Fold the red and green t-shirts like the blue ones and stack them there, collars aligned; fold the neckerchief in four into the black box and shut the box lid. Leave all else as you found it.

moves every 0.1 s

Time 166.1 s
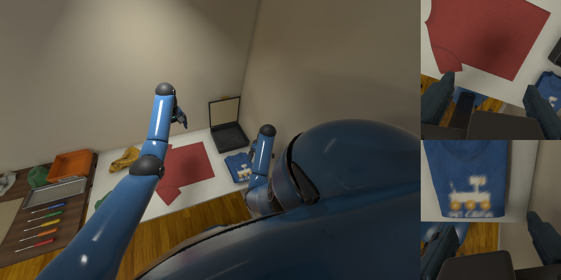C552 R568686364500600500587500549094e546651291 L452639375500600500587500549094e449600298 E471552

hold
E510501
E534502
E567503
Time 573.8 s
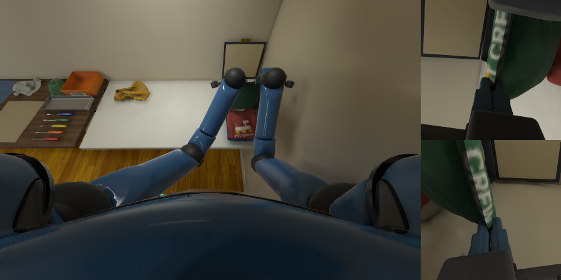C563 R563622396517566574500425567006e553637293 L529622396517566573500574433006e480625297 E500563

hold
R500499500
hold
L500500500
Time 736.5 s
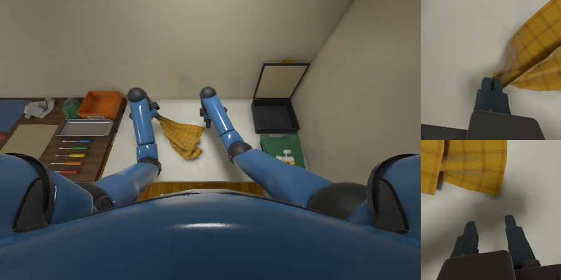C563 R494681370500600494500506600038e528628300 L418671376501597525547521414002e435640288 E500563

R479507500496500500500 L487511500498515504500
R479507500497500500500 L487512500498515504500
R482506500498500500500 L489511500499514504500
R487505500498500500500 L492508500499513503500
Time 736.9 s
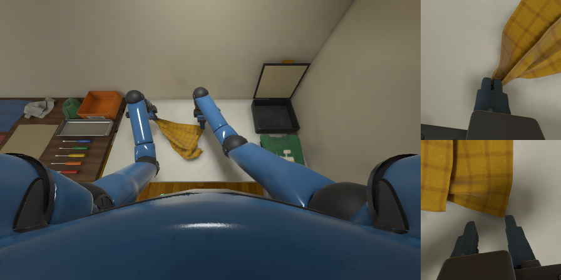C563 R486685370500599489500511599038e523622305 L413676376501597522526521406002e433639288 E500563

R492502500 L495504500498511503500
R497500500 L498501500499507502500
R499500500
R500500500
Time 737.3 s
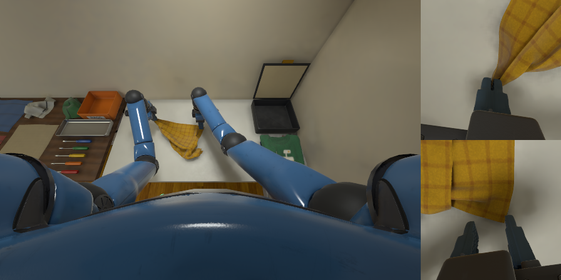C563 R484685370500599489500512599038e521620306 L412677376501598521517521404002e432638289 E500563

hold
hold
R499503501500503500500
R498508503501506500500
R497512505502510500500
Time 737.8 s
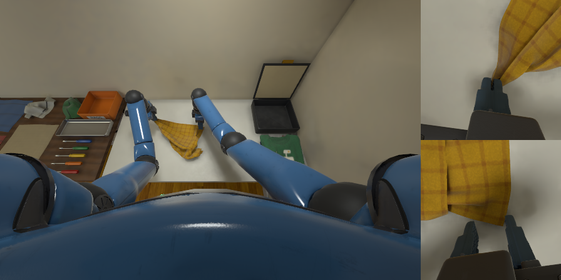C563 R483688371499599489506511599038e521619307 L412677376501598521517521404002e433638289 E500563

R497515505503512500500
R497515504503510500500
R497514503502507500500
R498510502502504500500
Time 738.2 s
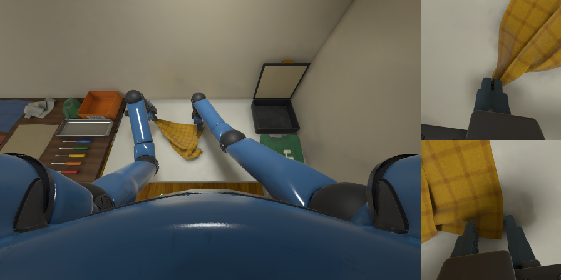C563 R482694372498600493520507598038e520618308 L412677376501598521517521404002e433638289 E500563

R500508501
R500507500
R500505500
R500504500501500500500
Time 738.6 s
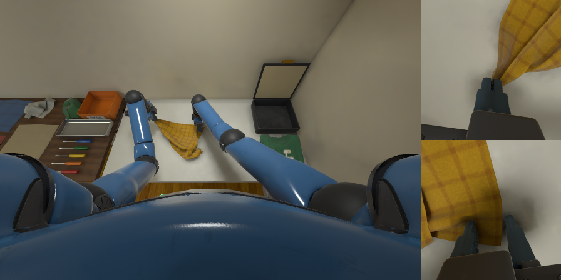C563 R482697373498600494520506598038e519617308 L412677376501598521517521404002e433638289 E500563

hold
R500501500
R500501500500500500496
hold
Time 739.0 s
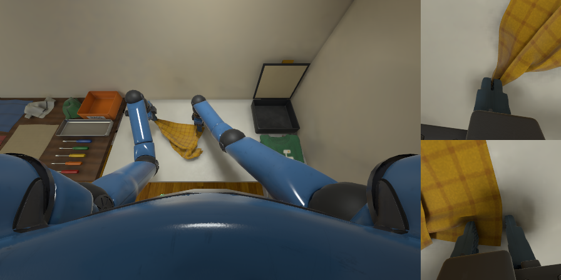C563 R482697373499600495521505598037e519617308 L412677376501598521517521404002e432638289 E500563

R500501500499500500491
hold
R500501499498500501493
hold
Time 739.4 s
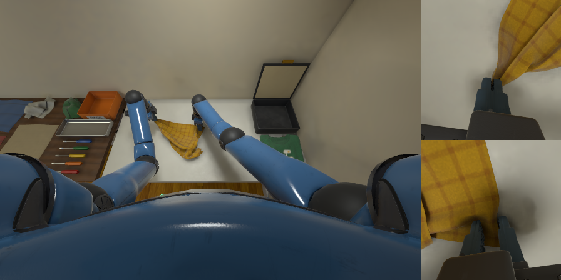C563 R482697373498600493520507598022e519615309 L412677376501598521517521404002e432638289 E500563

R500501499498500500494
R500501499498500500500
R500501498498500501496
R500501498498500501500
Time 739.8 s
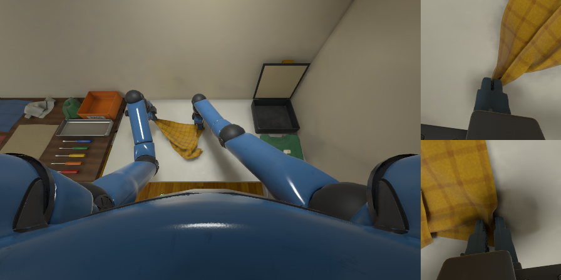C563 R482697373498600491520510597013e518613311 L412677376501598521517521404002e433638289 E500563

R500501499497500500496
R500501499497500500500
R500501499498500501497
R500501498498500501500
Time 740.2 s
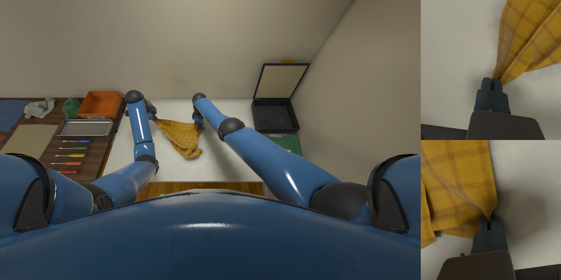C563 R482697373497599487520513597003e517608315 L412677376501598521517521404002e433638289 E500563

R501500498498500500495
R501500498498500500500
hold
R500500499
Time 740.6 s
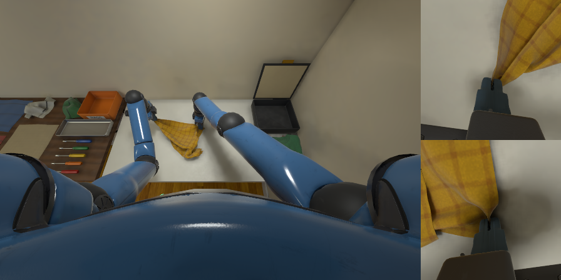C563 R482697372497599485520515597002e516604317 L412677376501598521517521404002e433638289 E500563

hold
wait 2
R500498501
R499494502502500500500
R499489502503500500500
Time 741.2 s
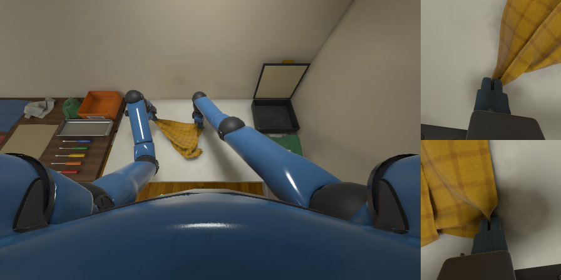C563 R482696373497599487520513597002e517607315 L412677376501598521517521404002e433638289 E500563

R500486500504500499500
R500483501505500499500
R501485500504500499500 L500500499
R501488500503500499500
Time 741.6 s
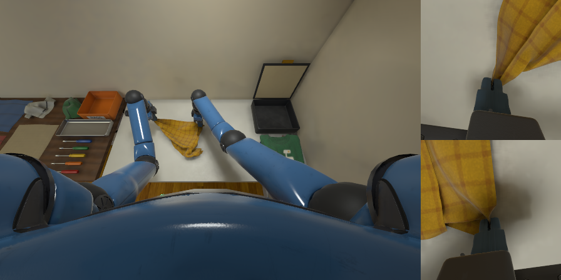C563 R482689373498600493520507598002e520618308 L412677376501598521517521404002e433638289 E500563

R500492501503500499500
R500496501
hold
R500499500
hold
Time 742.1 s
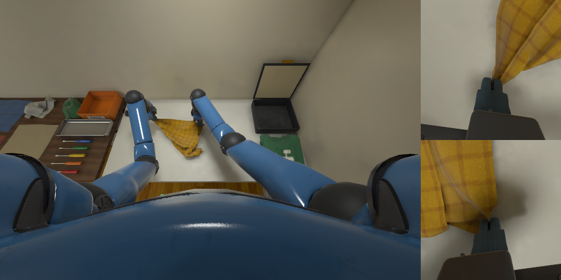C563 R482687373499600495520505598002e520620306 L412677376501598521517521404002e433639289 E500563

hold
R502497500501500500500 L501498500
R504493501503499500500 L502495501500501500500
R507487502505497500500 L503491501501502500500
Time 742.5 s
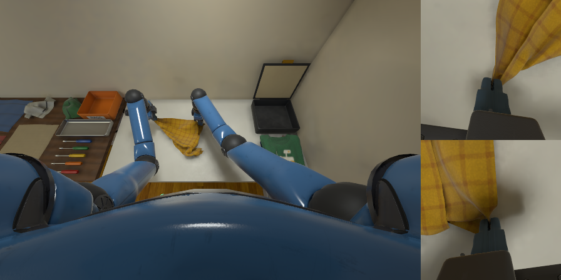C563 R483685374499600498519502598002e521621305 L413676376501598521516521404002e433638289 E500563

R510482503507496499500 L504488501502503501500
R513477504509496499500 L504485501503504501500
R515474504510496499500 L505482502503504501500
R515472504511496499500 L506481502503504501500
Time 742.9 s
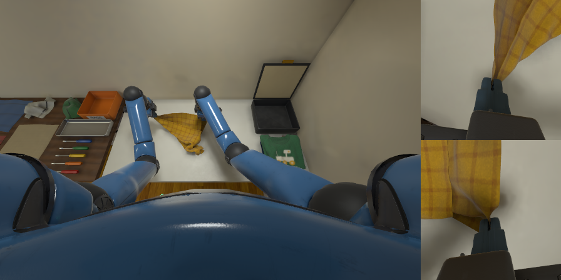C563 R489675376499599512513488598002e525628299 L415669377501597525510525404002e433638289 E500563

R515471505511496499500 L506480502504504501500
R514471505511496499500 L506479502504503501500
R513472504510496498500 L506479502504503501500
R512473504509497498500 L506479502504503501500
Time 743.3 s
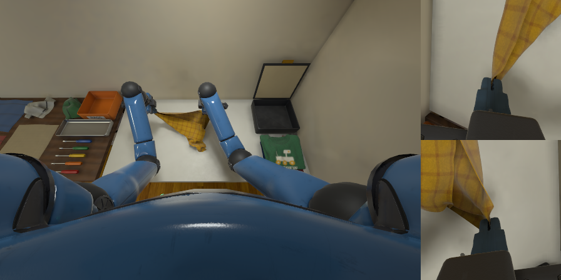C563 R495662378500596528506472596002e528633294 L417659378501595531505531405002e434638290 E500563

R513473504509498499500 L507478503505502500500
R513472503509498499500 L509475503507501500500
R513471503509498499500 L510474502507501501500
R513470504509498499500 L511473502508502501500
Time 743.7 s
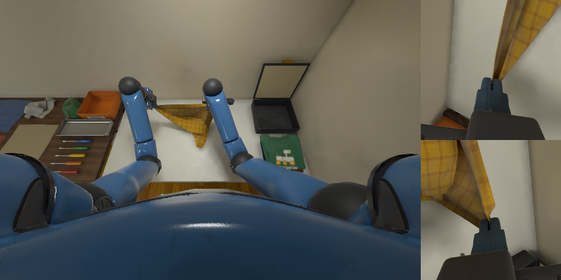C563 R501649379500591541503459591002e530635292 L422648379501591541503541409002e435638290 E500563

R513470504509498499500 L510471503509502500500
R511470503509498499500 L509471503509501500500
R509470502509499499500 L507471502509501501500
R507470502509500499500 L505471501509501501500
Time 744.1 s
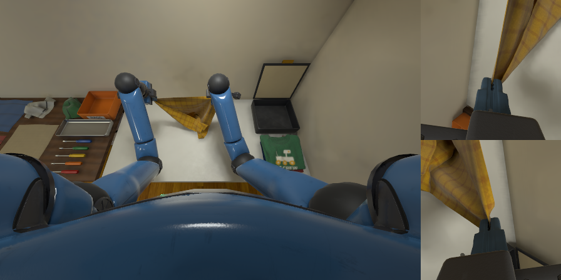C563 R505636380500585553501447585002e532635292 L425636380501585553500553415002e436638290 E500563

R505470501510500499500 L503471501510500500500
R503470500510499499500 L501471501510500500500
R501470500510500500500 L500470500510500500500
R500468500511500500500 L499468500511500500500
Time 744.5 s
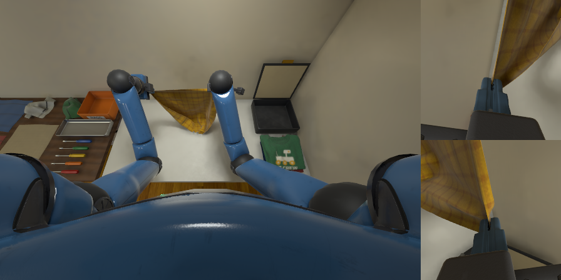C563 R506622381500575566500434575002e531635292 L426622381501575566500566425002e436638290 E500563

R500466500512500500500 L499467500511500500500
R500466500512500500500 L499467500512500500500
R500468500511500500500 L500468500512500500500
R501472500510500500500 L500471500510499500500
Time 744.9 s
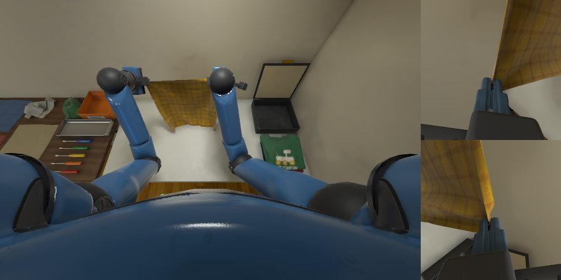C563 R506608381499563578500422563002e529634292 L426608381501563578500578437002e435638291 E500563

R501476500509500500500 L499475500509499500500
R500483500507501500500 L499483500506500500500
R500489500504501500500 L499489500504500500500
R501495500502500500500
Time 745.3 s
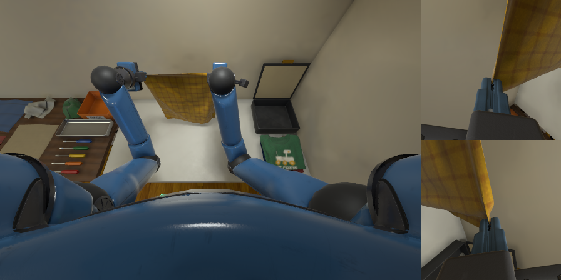C563 R506602381500556583500417556002e528634292 L426601381501557582501582443002e434637292 E500563

hold
hold
hold
R500499499
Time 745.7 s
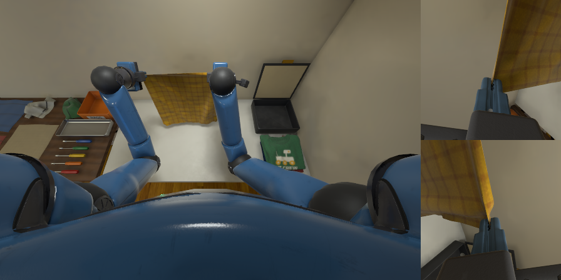C563 R506601381499556583500417556002e528634292 L426601381501556583501583444002e434637292 E500563

hold
hold
hold
L500499500
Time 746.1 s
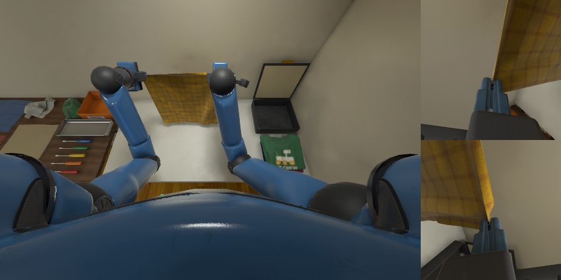C563 R506601381499556583500417556002e528634292 L426601381501556583501583444002e434637292 E500563

hold
hold
hold
hold
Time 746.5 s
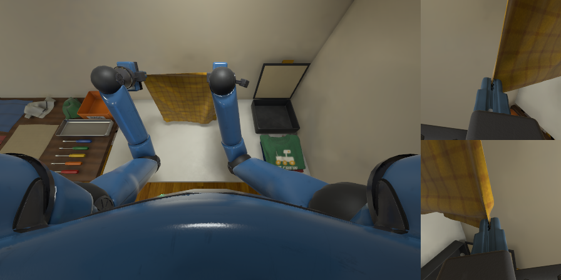C563 R506601381499556583500417556002e528634292 L426601381501556583501583444002e434637292 E500563

hold
hold
hold
hold
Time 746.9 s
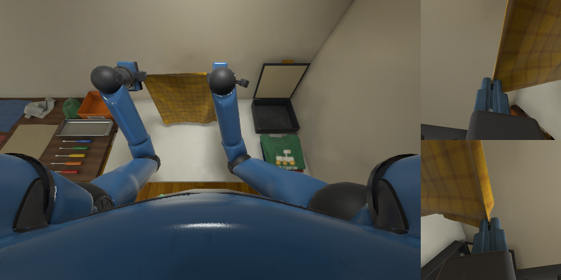C563 R506601381499556583500417556002e528634292 L426601381501556583501583444002e434637292 E500563

hold
hold
hold
hold
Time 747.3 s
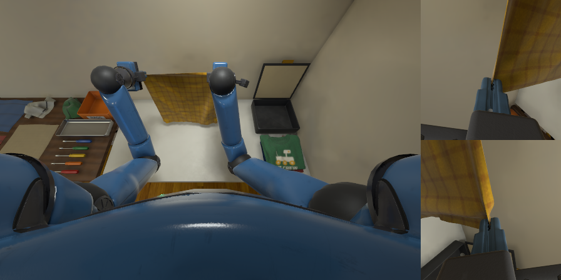C563 R506601381499556583500417556002e528634292 L426601381501556583501583444002e434637292 E500563

hold
hold
hold
hold
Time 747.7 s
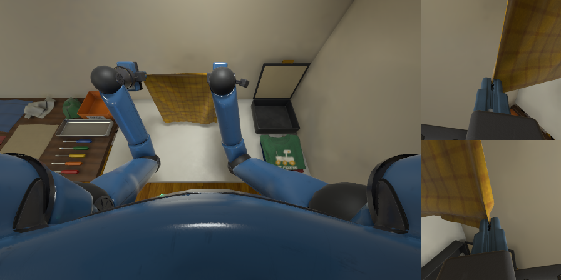C563 R506601381499556583500417556002e528634292 L426601381501556583501583444002e434637292 E500563

hold
hold
hold
hold
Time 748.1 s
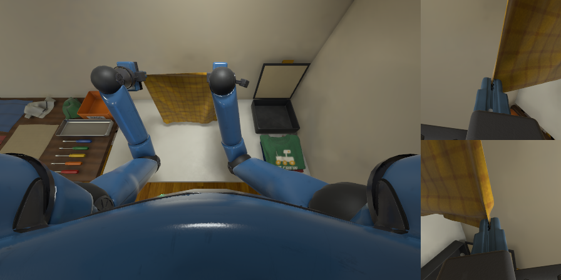C563 R506601381499556583500417556002e528634292 L426601381501556583501583444002e434637292 E500563

R501502502499500500500 L500502502499500500500
R500505505497500500500 L500505504497500500500
R500508507496500500500 L500508507496500500500
R500510508495500500500 L500510508495500500500
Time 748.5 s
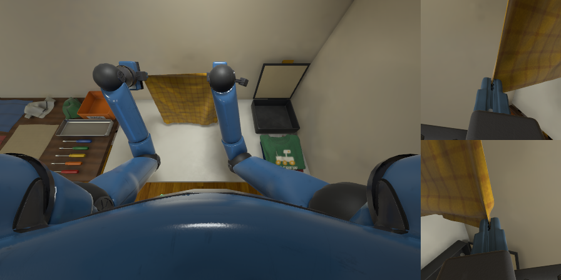C563 R506604383499560580500420560002e528633293 L426604383501560580501580440002e434636294 E500563

R500511507495500500500 L500511507495500500500
R500510504495500500500 L500511504495500501500
R501509498 L500509497496500501500
R501507491498500500500 L500507490
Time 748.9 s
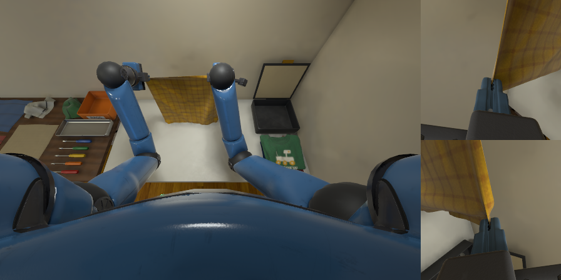C563 R506609384499564576500424564002e529633294 L426609383501565576500576435002e434635294 E500563

R500507482498500500500 L500506483499499500500
R500506477 L500506478498499500500
R500507476499500500500 L499507476
R500507476 L499507476499500500500
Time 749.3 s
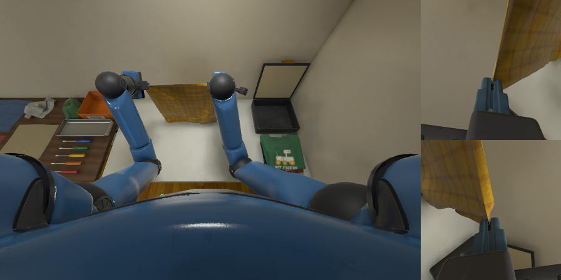C563 R506612374499566575500425566002e529636289 L426612374501567575501575433002e435639289 E500563

R500508477498500499500 L500508477
R500508479 L500508479499500500500
R500508480 L500508480
R500509479 L500509479499500500500
